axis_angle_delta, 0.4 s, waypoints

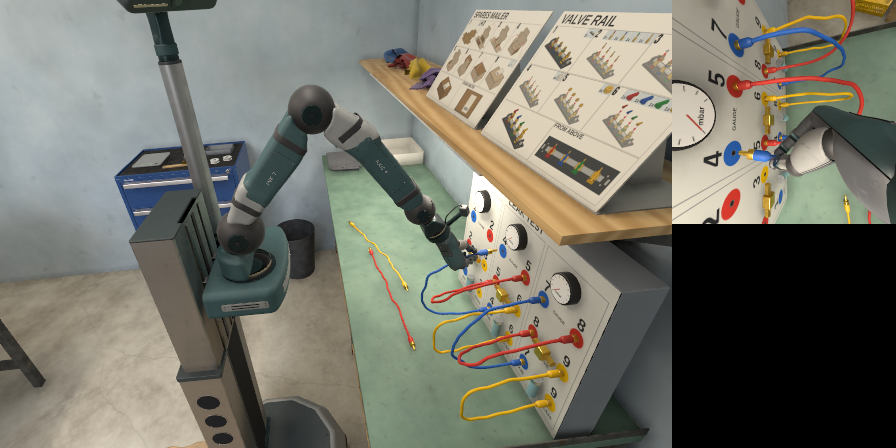R 666 19 294, 79 46 -41, -7 -60 -80, 0, tips 15 36 125, 16 53 126, 6 45 63. Base. Camera 264 -769 909, 3 86 -52, 100 -7 -6

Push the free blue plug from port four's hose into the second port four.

position: 0.6 0.0 -0.2; rotation: -0.30 0.86 0.42 5.1; thumb: 0.5 4.1 -2.2; index: 0.8 -4.0 -2.4; middle: 0.0 0.0 0.0
base: 0.0 0.0 0.0
